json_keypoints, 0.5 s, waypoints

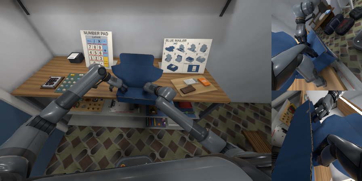R 570 -144 903, 55 -11 -83, 58 77 28, 0, tips 11 39 121, 24 51 124, 6 53 126, -14 43 56. L 572 75 920, 17 -1 -99, 18 98 3, 83, tips 16 8 122, 27 -83 128, 6 -100 126, -13 -40 66. Base. Head -6 49. Camera 124 -8 1433, 65 -6 -76, -10 -100 0
{"right": {"points": [503.8, -131.3, 1002.7, 563.9, -152.1, 900.5, 575.4, -136.7, 906.1], "thumb": [10.9, 39.5, 121.2], "index": [23.8, 50.9, 124.4], "middle": [5.6, 52.5, 126.0], "ring": [-13.6, 43.0, 56.2]}, "left": {"points": [551.1, 76.1, 1038.3, 581.1, 126.1, 921.4, 562.1, 24.9, 918.7], "thumb": [16.4, 8.1, 122.3], "index": [26.8, -83.1, 127.7], "middle": [5.6, -99.6, 126.1], "ring": [-13.1, -40.2, 66.4]}, "base": [0.0, 0.0, 0.000], "head": [-0.100, 0.862]}

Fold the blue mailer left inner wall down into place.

{"right": {"points": [506.0, -131.3, 990.0, 563.5, -152.0, 886.3, 575.2, -136.7, 891.6], "thumb": [19.0, 63.8, 110.4], "index": [22.8, 35.4, 117.0], "middle": [5.6, 34.8, 115.7], "ring": [-13.6, 43.1, 56.1]}, "left": {"points": [567.6, 75.6, 1035.4, 596.2, 124.5, 918.3, 577.6, 25.8, 915.6], "thumb": [16.3, 7.9, 122.4], "index": [26.4, -79.1, 127.0], "middle": [5.6, -99.4, 126.1], "ring": [-13.1, -40.2, 66.0]}, "head": [-0.102, 0.862]}
